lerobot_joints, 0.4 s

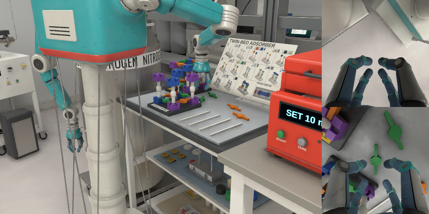R joints 59 42 -80 85 -109 69 -14, 463 -214 942, 1 0 -100, -32 -95 0, 48, tips 0 -31 123, 30 0 123, 0 31 123, -31 0 123. L joints -2 29 -71 50 -160 24 -36, 82 341 592, 0 0 -100, 0 -100 0, 20, tips 0 17 123, 17 0 123, 0 -17 123, -17 0 123. Torso joints 650. Base. Camera -755 -1005 1361, 71 62 -34, 64 -76 -4
{"right_j1.pos": 59.0, "right_j2.pos": 41.8, "right_j3.pos": -80.1, "right_j4.pos": 84.8, "right_j5.pos": -108.6, "right_j6.pos": 69.0, "right_j7.pos": -14.0, "right_grip.pos": 38, "right_thumb_x.pos": 0.0, "right_thumb_y.pos": -30.8, "right_thumb_z.pos": 122.7, "right_index_x.pos": 30.2, "right_index_y.pos": 0.0, "right_index_z.pos": 122.7, "right_middle_x.pos": 0.0, "right_middle_y.pos": 30.6, "right_middle_z.pos": 122.7, "right_ring_x.pos": -30.7, "right_ring_y.pos": 0.0, "right_ring_z.pos": 122.7, "left_j1.pos": -1.5, "left_j2.pos": 28.7, "left_j3.pos": -70.6, "left_j4.pos": 50.2, "left_j5.pos": -160.1, "left_j6.pos": 23.8, "left_j7.pos": -35.9, "left_grip.pos": 16, "left_thumb_x.pos": 0.0, "left_thumb_y.pos": 16.8, "left_thumb_z.pos": 123.1, "left_index_x.pos": 16.8, "left_index_y.pos": 0.0, "left_index_z.pos": 123.2, "left_middle_x.pos": 0.0, "left_middle_y.pos": -16.5, "left_middle_z.pos": 123.2, "left_ring_x.pos": -16.8, "left_ring_y.pos": 0.0, "left_ring_z.pos": 123.2, "t1.pos": 649.8, "forward.pos": 0.0, "left.pos": 0.0, "turn_left.pos": 0.0}

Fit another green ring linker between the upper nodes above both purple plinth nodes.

{"right_j1.pos": 56.6, "right_j2.pos": 39.1, "right_j3.pos": -81.0, "right_j4.pos": 79.6, "right_j5.pos": -110.2, "right_j6.pos": 65.7, "right_j7.pos": -15.7, "right_grip.pos": 38, "right_thumb_x.pos": 0.0, "right_thumb_y.pos": -30.9, "right_thumb_z.pos": 122.7, "right_index_x.pos": 30.3, "right_index_y.pos": 0.0, "right_index_z.pos": 122.6, "right_middle_x.pos": 0.0, "right_middle_y.pos": 30.3, "right_middle_z.pos": 122.6, "right_ring_x.pos": -30.5, "right_ring_y.pos": 0.0, "right_ring_z.pos": 122.6, "left_j1.pos": -1.5, "left_j2.pos": 28.7, "left_j3.pos": -70.6, "left_j4.pos": 50.2, "left_j5.pos": -160.1, "left_j6.pos": 23.7, "left_j7.pos": -35.9, "left_grip.pos": 16, "left_thumb_x.pos": 0.0, "left_thumb_y.pos": 16.9, "left_thumb_z.pos": 123.1, "left_index_x.pos": 17.1, "left_index_y.pos": 0.0, "left_index_z.pos": 123.3, "left_middle_x.pos": 0.0, "left_middle_y.pos": -16.4, "left_middle_z.pos": 123.5, "left_ring_x.pos": -17.1, "left_ring_y.pos": 0.0, "left_ring_z.pos": 123.3, "t1.pos": 649.9, "forward.pos": -0.1, "left.pos": 0.0, "turn_left.pos": 0.0}
